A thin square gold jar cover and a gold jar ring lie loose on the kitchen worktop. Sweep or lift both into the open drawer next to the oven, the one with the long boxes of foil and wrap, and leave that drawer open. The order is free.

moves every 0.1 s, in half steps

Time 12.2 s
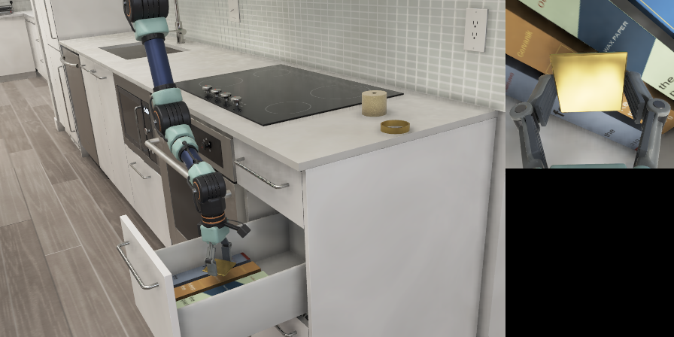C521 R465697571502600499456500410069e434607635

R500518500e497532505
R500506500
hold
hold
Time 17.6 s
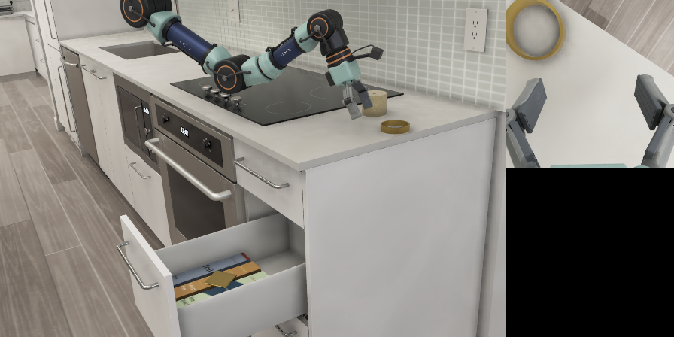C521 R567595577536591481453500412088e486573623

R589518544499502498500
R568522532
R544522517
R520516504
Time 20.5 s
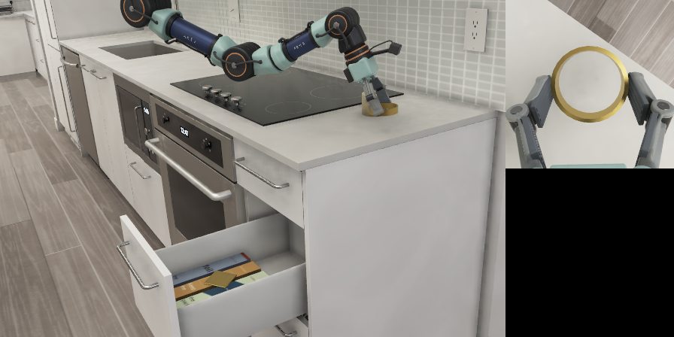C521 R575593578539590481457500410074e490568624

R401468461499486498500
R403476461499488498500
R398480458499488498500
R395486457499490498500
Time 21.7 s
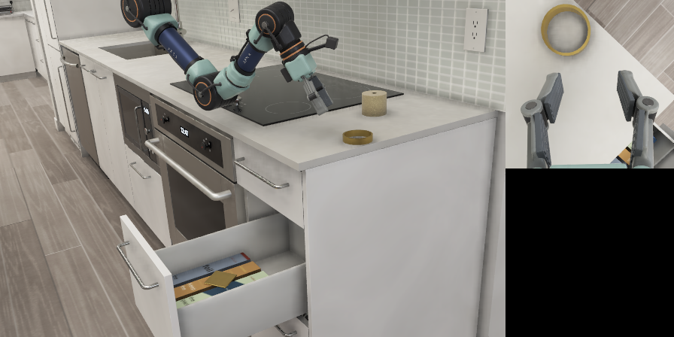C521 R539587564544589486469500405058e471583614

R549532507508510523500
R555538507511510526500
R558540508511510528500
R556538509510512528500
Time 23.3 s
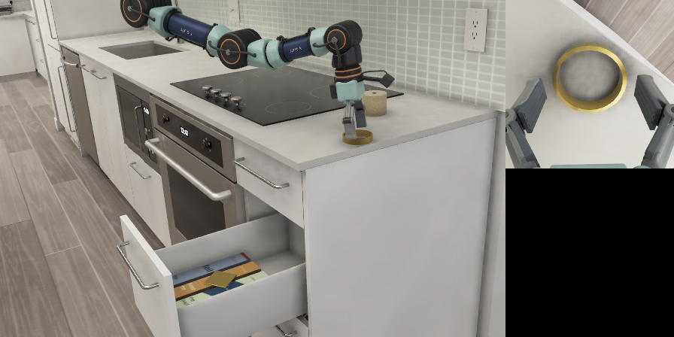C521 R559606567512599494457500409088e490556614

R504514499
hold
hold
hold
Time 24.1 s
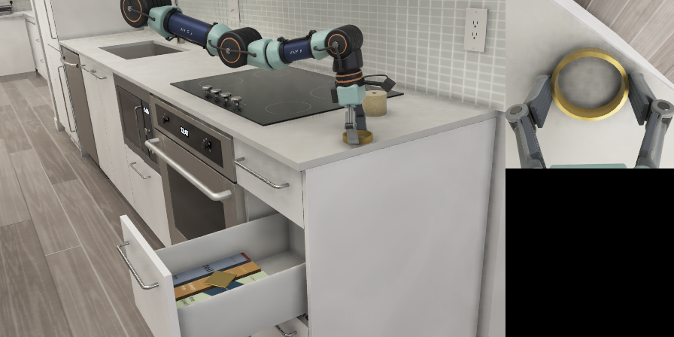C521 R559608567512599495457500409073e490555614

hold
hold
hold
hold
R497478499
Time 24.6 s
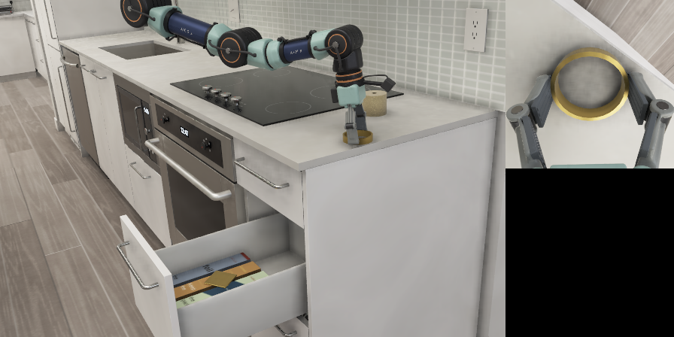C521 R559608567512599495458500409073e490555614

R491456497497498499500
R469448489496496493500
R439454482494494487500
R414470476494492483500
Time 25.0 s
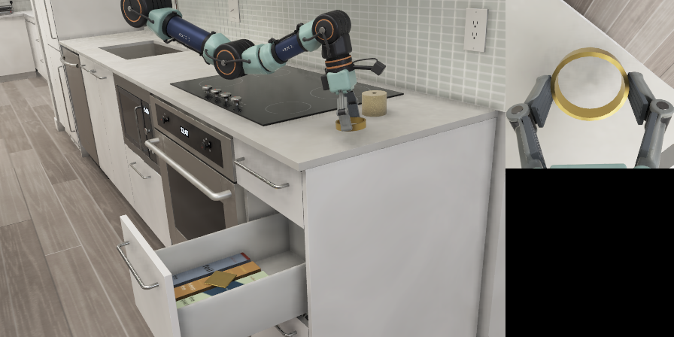C521 R553597564519598491460499408073e484566614

R403486474494492483500
R398496471494494483500
R393500470494494483500
R394506472495494485500
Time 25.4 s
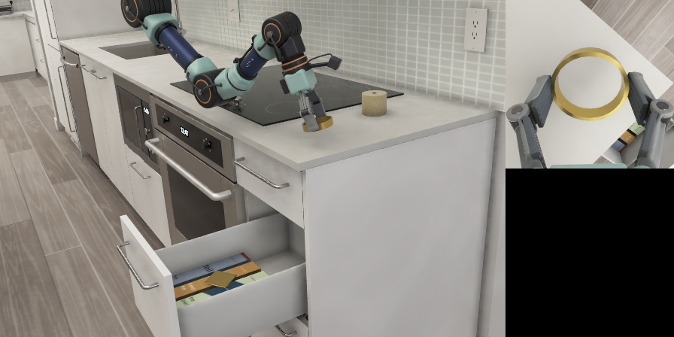C521 R531595558533594488465500406073e468583612

R396512474496496487500
R394518474496500489500
R392524475497502491500
R396534480498502494500
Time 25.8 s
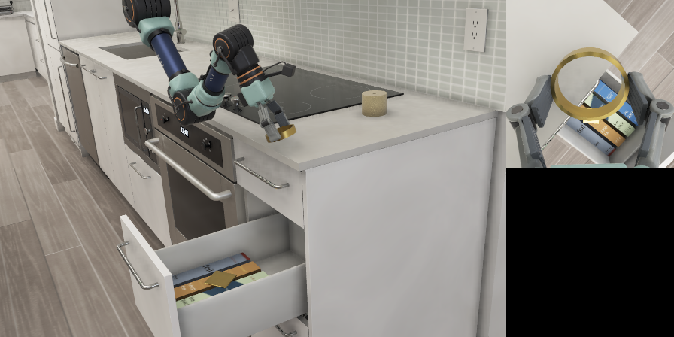C521 R508598553542590485465500406073e452594612

R401544482499502496500
R406554485500504500500
R410564488501508502500
R420574493501508504500
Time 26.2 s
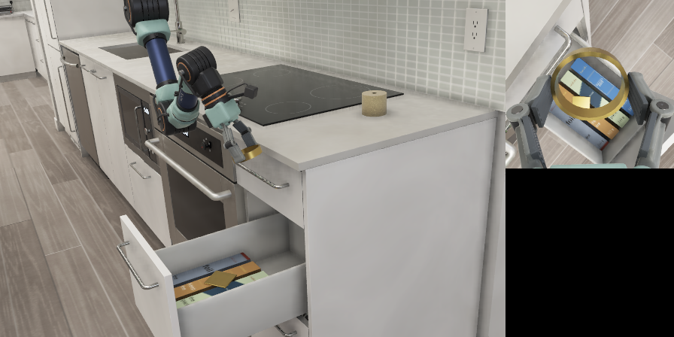C521 R488609549543589483462500407073e439601617

R425582498503508508500
R434588499503510509500
R439592501503510509500
R446594503504510511500
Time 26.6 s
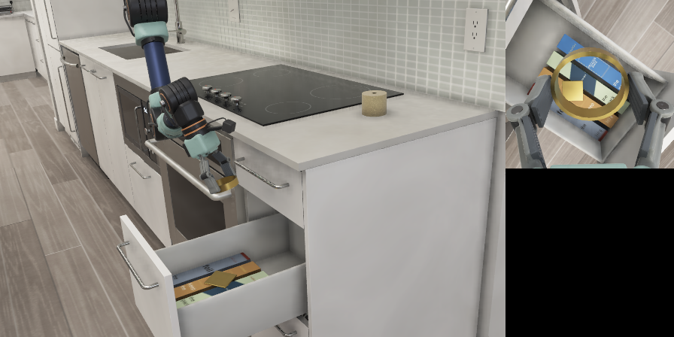C521 R475626549538591483457501410073e432607625

R448598503504510511500
R454596503504510511500
R458602506506510511500
R460604507506510511500
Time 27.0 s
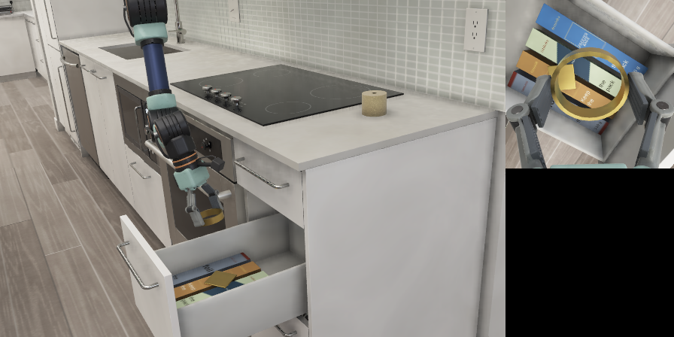C521 R462650549528595485450501413073e428610631

R462600506504510511500
R464602506504510513500
R466602507506510513500
R467604509506510511500
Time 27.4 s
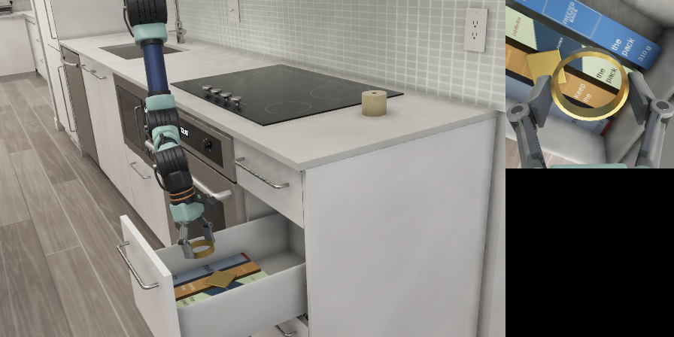C521 R455670551520597488445501416073e427611632

R469602508506510511500
R473600507505508509500
R480592503503506508500
R486576503502504506500
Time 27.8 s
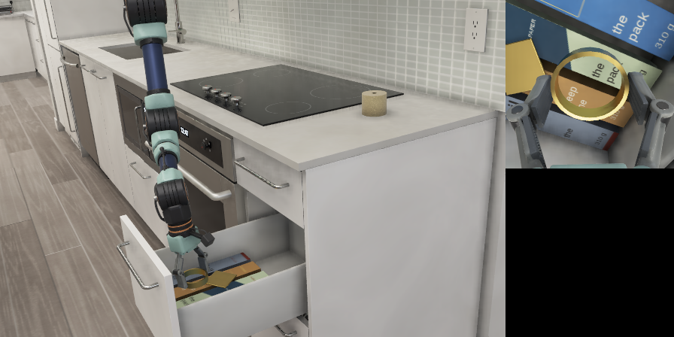C521 R448695552512599492440501420073e428608627

R494558500
R497536499499502503500
R500524500
R502516499
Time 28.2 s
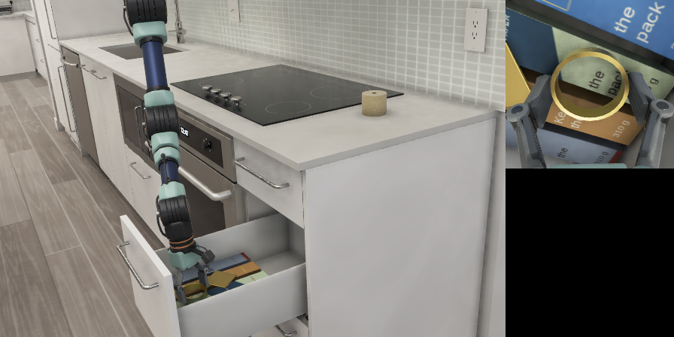C521 R447705553510599492438500421073e429605620

R501512497500500500515
R500506500
R500504500
hold
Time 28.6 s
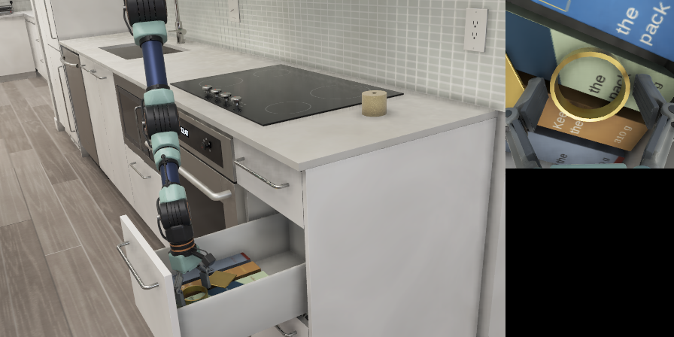C521 R447707553510599492438500421088e430604618

hold
hold
hold
R500482500
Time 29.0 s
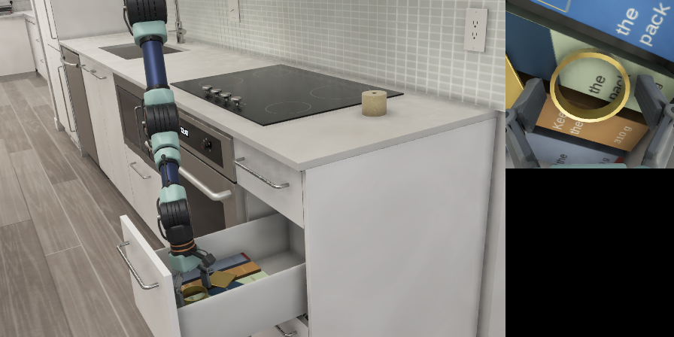C521 R447706552510599492438500421088e430604618

R500460500500500500504
R501442504
R506428504500500500507
R512410504
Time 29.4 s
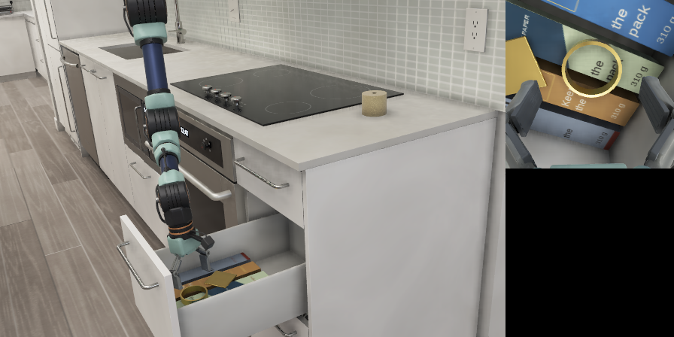C521 R448692553510599491438499421095e428609628

R515396508
R518392509502500499500
R520392508
R520392508
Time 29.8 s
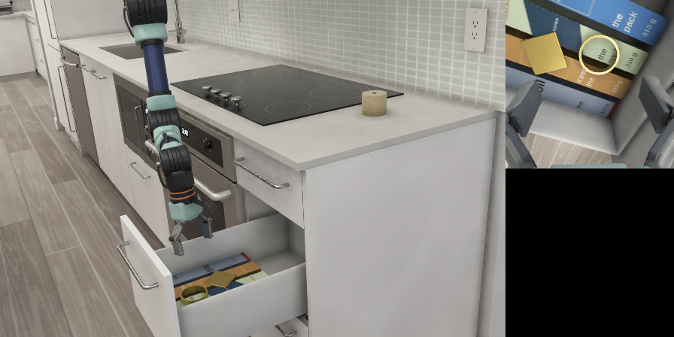C521 R452668555510599491438499421095e428611634

R518396509
R515416508
R510440505
R505468503
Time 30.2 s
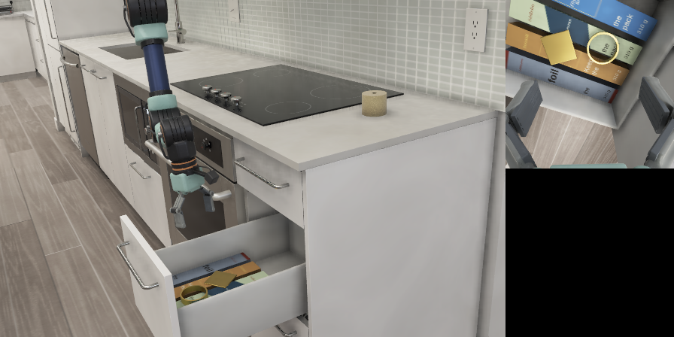C521 R455653557510599491438499421095e429611634

hold
hold
hold
hold
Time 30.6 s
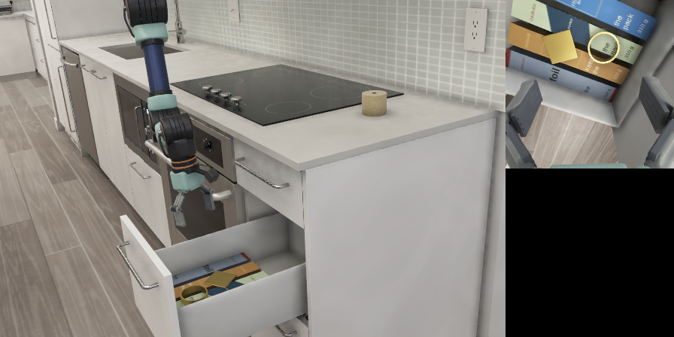C521 R455652557510599492438500421095e429611633

hold
hold
hold
hold
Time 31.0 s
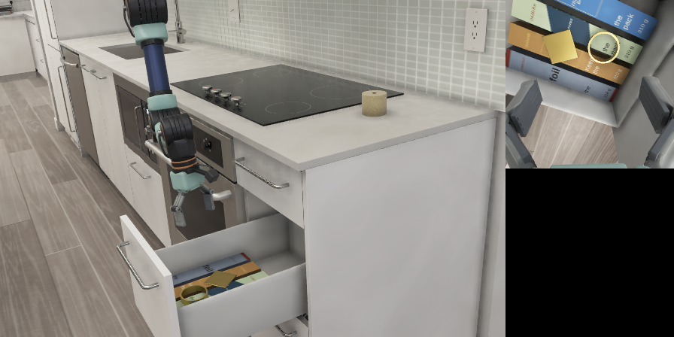C521 R455652557510599492438500421095e429611633

hold
hold
hold
hold
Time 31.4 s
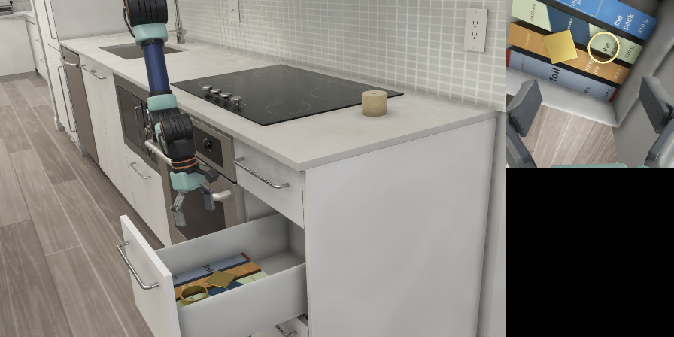C521 R455652557510599492438500421095e429611633

done
